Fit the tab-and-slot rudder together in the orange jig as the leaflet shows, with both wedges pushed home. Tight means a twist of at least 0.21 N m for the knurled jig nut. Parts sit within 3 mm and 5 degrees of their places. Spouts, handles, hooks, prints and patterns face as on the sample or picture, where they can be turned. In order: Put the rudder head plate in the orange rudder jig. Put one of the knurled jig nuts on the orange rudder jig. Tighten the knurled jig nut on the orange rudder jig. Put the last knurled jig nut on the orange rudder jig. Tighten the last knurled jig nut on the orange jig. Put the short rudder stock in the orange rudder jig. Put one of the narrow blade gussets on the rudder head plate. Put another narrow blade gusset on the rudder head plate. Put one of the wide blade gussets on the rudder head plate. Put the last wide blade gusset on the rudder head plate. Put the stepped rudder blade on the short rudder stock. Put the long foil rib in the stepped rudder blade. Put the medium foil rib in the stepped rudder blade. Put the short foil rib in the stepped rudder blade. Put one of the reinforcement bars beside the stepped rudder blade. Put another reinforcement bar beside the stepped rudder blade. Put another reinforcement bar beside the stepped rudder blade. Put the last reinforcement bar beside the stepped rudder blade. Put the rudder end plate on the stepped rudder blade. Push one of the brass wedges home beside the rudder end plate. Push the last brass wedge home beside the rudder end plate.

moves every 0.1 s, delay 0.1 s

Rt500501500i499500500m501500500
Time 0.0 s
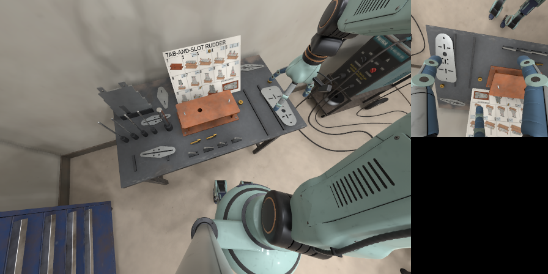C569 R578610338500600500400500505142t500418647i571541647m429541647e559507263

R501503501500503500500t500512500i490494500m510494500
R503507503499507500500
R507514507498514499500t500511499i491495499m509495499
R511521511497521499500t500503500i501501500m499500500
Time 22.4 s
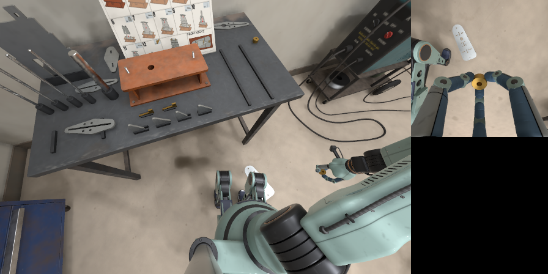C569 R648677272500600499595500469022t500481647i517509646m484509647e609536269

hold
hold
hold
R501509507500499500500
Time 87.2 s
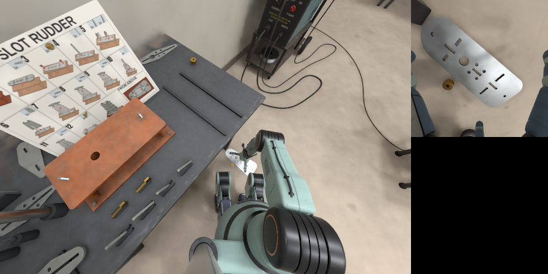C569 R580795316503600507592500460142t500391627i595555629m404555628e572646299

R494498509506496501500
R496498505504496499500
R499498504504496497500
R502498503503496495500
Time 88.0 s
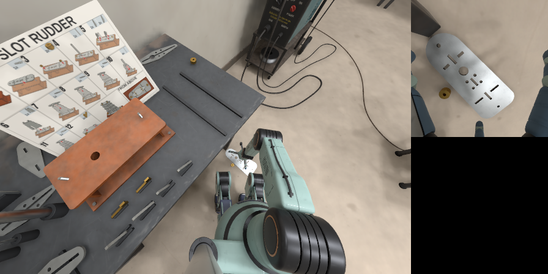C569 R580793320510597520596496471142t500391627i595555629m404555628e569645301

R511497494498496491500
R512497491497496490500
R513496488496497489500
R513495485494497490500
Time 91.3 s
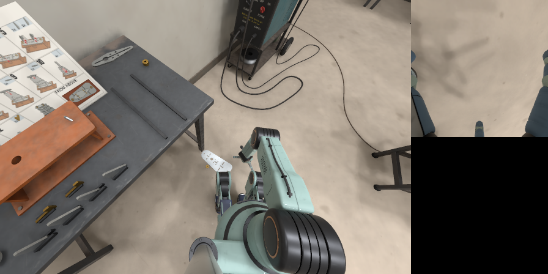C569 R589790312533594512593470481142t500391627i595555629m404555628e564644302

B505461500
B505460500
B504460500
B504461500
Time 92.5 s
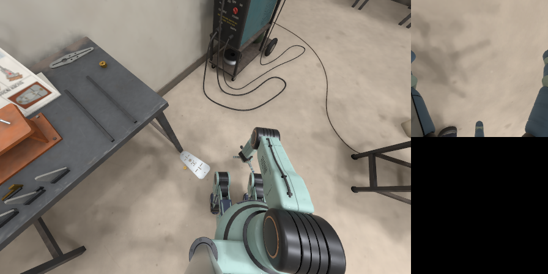C569 R589790312533594512593470481142t500391627i595555629m404555628e565644302

B503473500
B503474500
B503476500
B502479500
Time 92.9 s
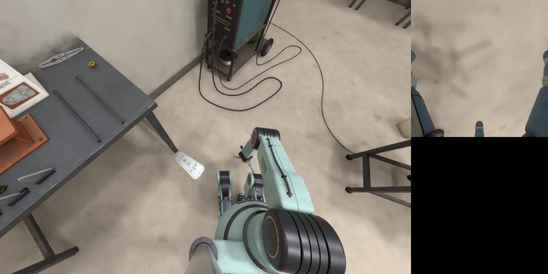C569 R589790312533594511593470481142t500391627i595555629m404555628e565644302

B502481500
B502483500
B502486500
B501489500
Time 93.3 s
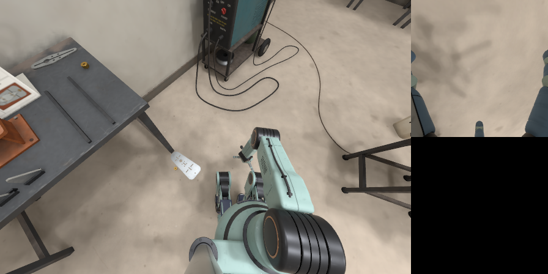C569 R589790312533594512593470481142t500391627i595555629m404555628e565644302

B501491500
B501493500
hold
B500499501
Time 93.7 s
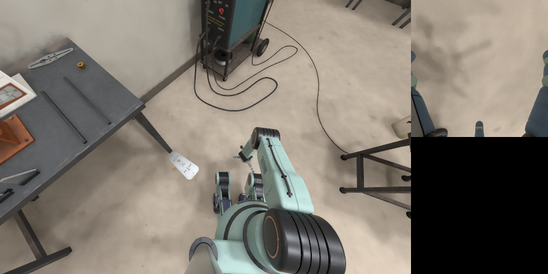C569 R589790312533594512593470481142t500391627i595555629m404555628e566644302

B500500506
B500500515
B500500525
B500500533
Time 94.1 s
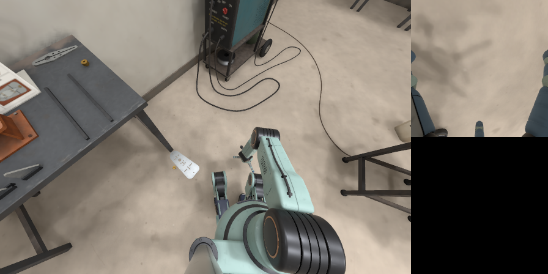C569 R589790312533594512593470481142t500391627i595555629m404555628e567644302

B500500542
B500500550
B500500557
B500500563
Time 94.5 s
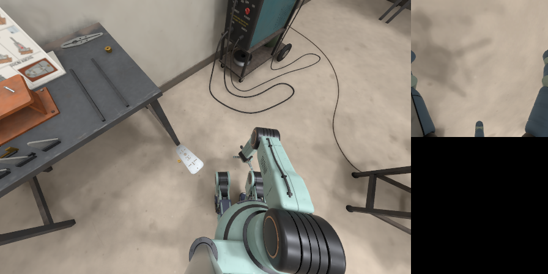C569 R589790312533594512593470481142t500391627i595555629m404555628e568644302

B500500568
B500500573
B500500576
B500500579
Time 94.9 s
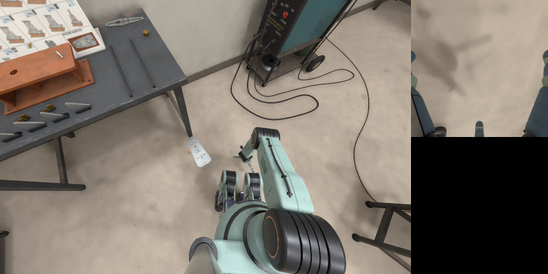C569 R589790312533594511593470481142t500391627i595555629m404555628e568644302

B500500582
B500500581
B500500580
B500500578
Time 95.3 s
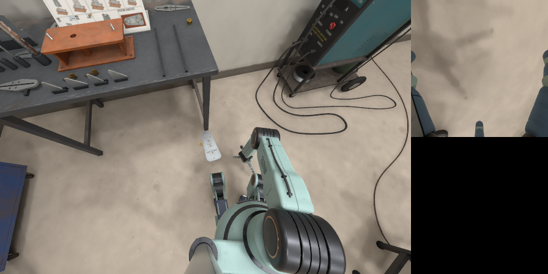C569 R589790312533594511593470481142t500391627i595555629m404555628e569644301

B500500575
B500500572
B500500568
B500500561
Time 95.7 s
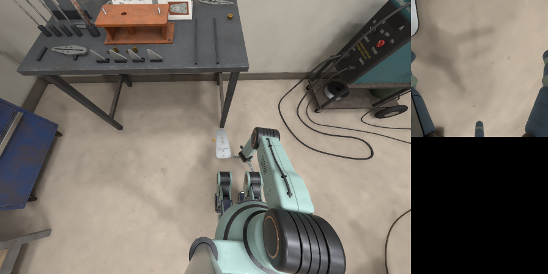C569 R589790312533594511593470481142t500391627i595555629m404555628e568644302

B500500553
B500500546
B500500538
B500500529
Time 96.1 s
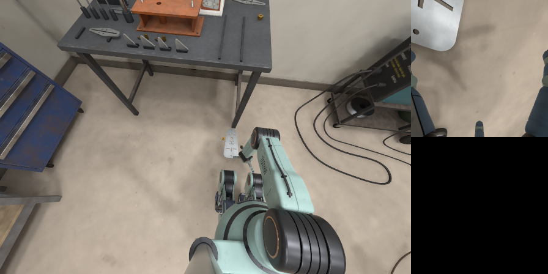C569 R589790312533594511593470481142t500391627i595555629m404555628e567644302

B500500521
B500500511
hold
hold
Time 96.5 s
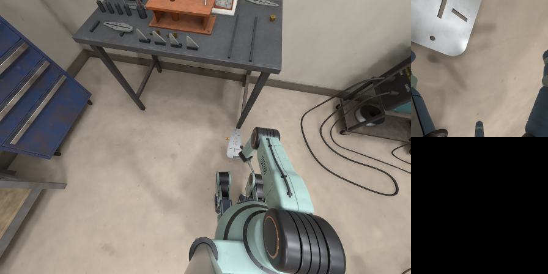C569 R589790312533594511593470481142t500391627i595555629m404555628e566644302

R501506499 B500500500
R501512498
R502515497
R502516498
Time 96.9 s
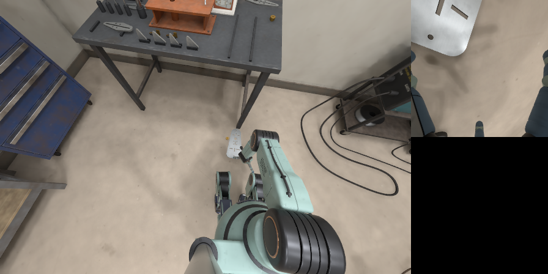C569 R590793311533594511593470481142t500391627i595555629m404555628e566646300

R502517498
R502517498
R502515498501499500500
R501511498
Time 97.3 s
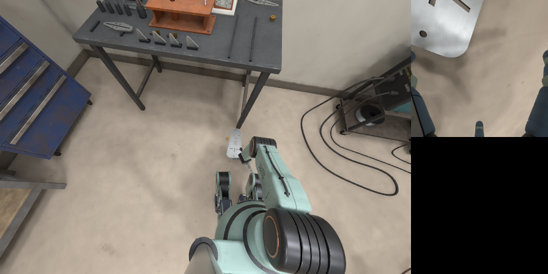C569 R591800310533594511593470481142t500391627i595555629m404555628e566654295

R500506499
hold
hold
hold
R501501500
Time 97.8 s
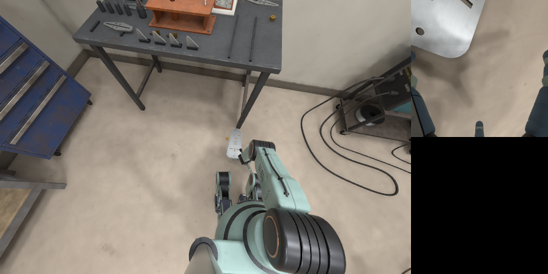C569 R591802310533594512593470481142t500391627i595555629m404555628e566657292

R501502500
R500503500
R499504501
R500504500
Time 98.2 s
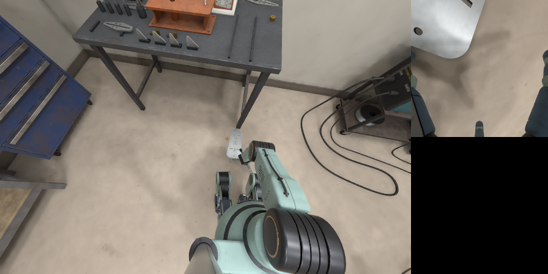C569 R591803310533594512593470481142t500391627i595555629m404555628e566658291

R500504500
R500504500
R500504500
R500503500
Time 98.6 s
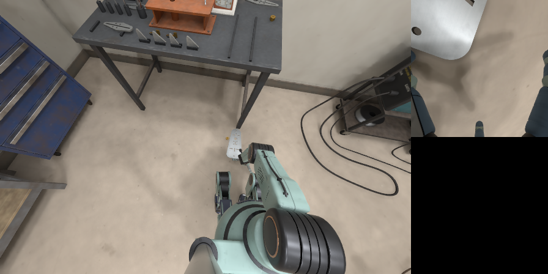C569 R591805310533594512593470481142t500391627i595555629m404555628e566660289

R500500500
hold
hold
hold
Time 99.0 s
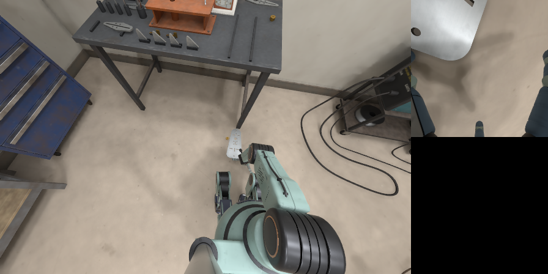C569 R591805310532594512594470481142t500391627i595555629m404555628e566660289

hold
hold
R498497499t500503502i498498502m503498502
R496495500t500509507i493496505m508495506
R495495501t500507505i491494508m509495508
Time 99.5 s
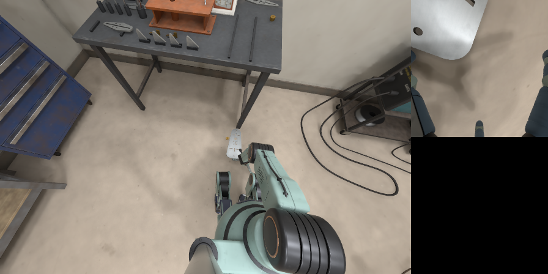C569 R590805310533594512593470481142t500392628i594554630m406554630e566660289

R495497500t500519511i474485516m525486516
R494498500t500504504i496498502m504498502
R495498500t500502502i500500499
R497498500t500496499m493504495
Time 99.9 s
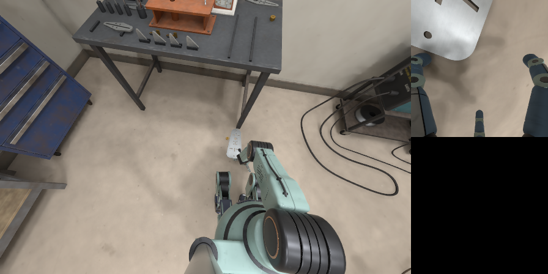C569 R588803310533594512593470481142t500405637i579545640m421546640e564658291

hold
hold
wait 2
R500502500
R500503500
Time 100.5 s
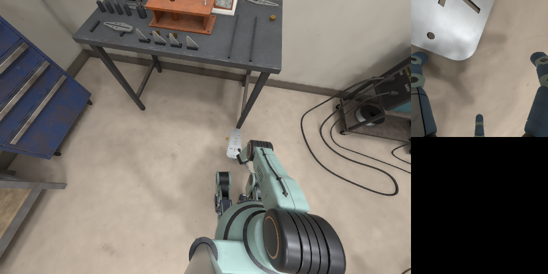C569 R588803310533594512593470481142t500402636i585549636m415549637e564657292

R500503500
R500504500
R500504500
R500499500
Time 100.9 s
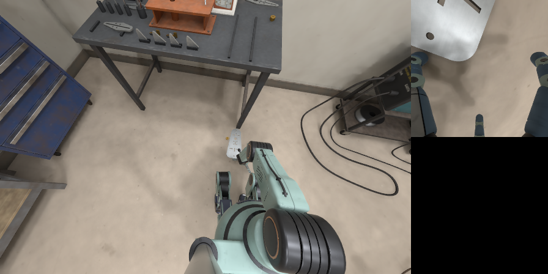C569 R588804310532594512594470481142t500402636i585549636m415549637e564659291

hold
hold
R500500499
hold
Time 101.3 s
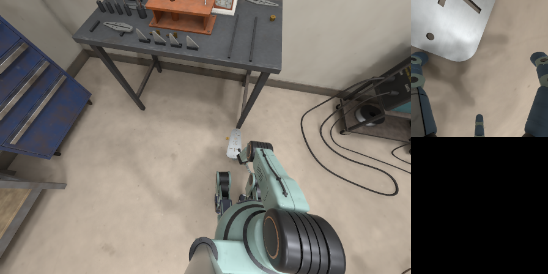C569 R588804310532594512594470481142t500402636i585549636m415549637e564658291

hold
R500501500500500501500
R501503502499500503500
R502504503499499504500
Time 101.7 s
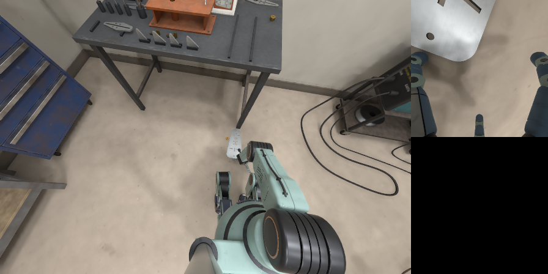C569 R588804310531594512594471481142t500402636i585549636m415549637e564659291

R502504504500499504500
R501504504500500504500
R501503505500500503500
R501502505
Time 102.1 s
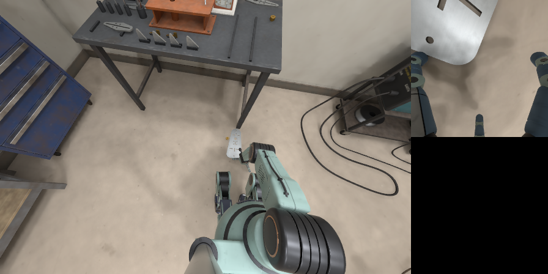C569 R588806312525596511596477483142t500402636i585549636m415549637e567660290

R501501506
R501500508
R501500508t500501501
R502500508
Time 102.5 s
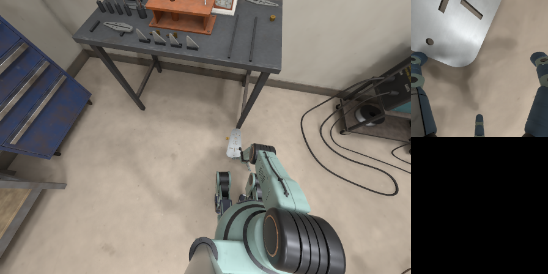C569 R588806314523597511597479485142t500401636i585549636m415549637e568661288

R502499508
R500500500500500500500t500503502
hold
Rt500503501
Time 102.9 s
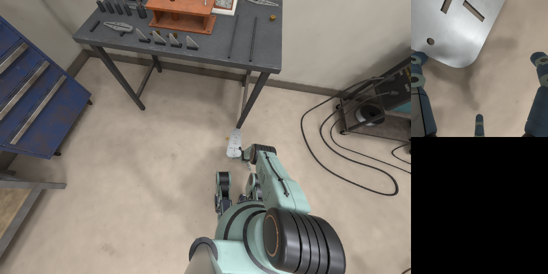C569 R588807314521597511597481488142t500402636i585549636m415549637e568661288

Rt500502501
hold
hold
R500499500501503498500
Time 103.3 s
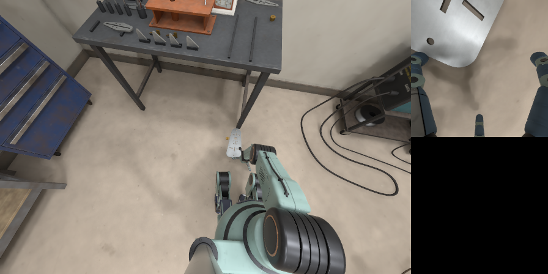C569 R588807314521597511597480487142t500402636i585549636m415549637e568661288

R499499501501505497500
R499499502501505497500
R500500503502505497500
Rt500501501
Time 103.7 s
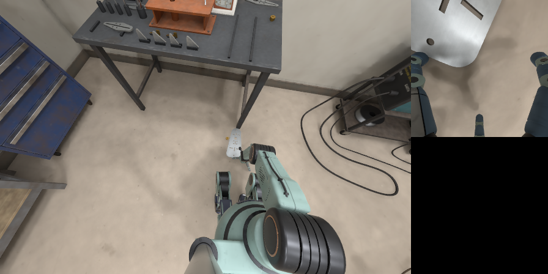C569 R588806314523597511597479484142t500403636i585549636m415549637e568661288

hold
R500499504
hold
hold
R501501505501506498500
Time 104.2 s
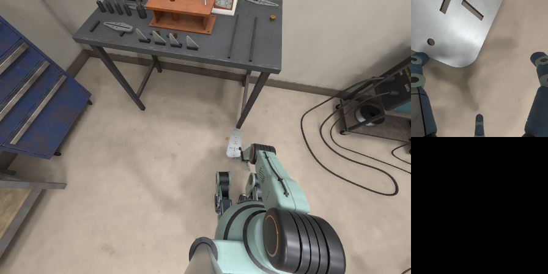C569 R588806314522597512597480484142t500403637i585549636m415549637e568661288

R502502508502506500500t500500501
R502502510502508500500
R502501511502510499500t500499500
hold
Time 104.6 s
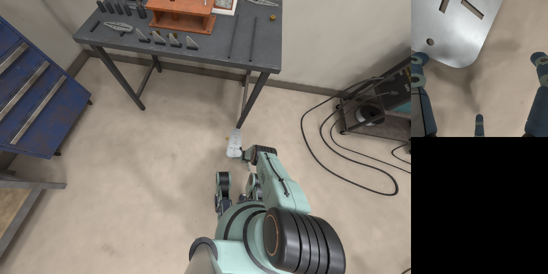C569 R588808314517598511598485484142t500403637i585549636m415549637e569662287

R501499512
R501498512
R501498512503510496500
hold
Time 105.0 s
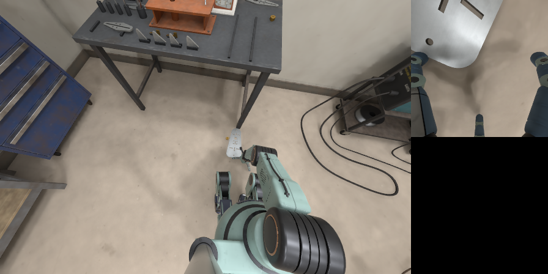C569 R588808314517598511598485485142t500402636i585549636m415549637e570662286

hold
R502497510505510496500
R502497510507511496500t500502501
R502496509508511495500
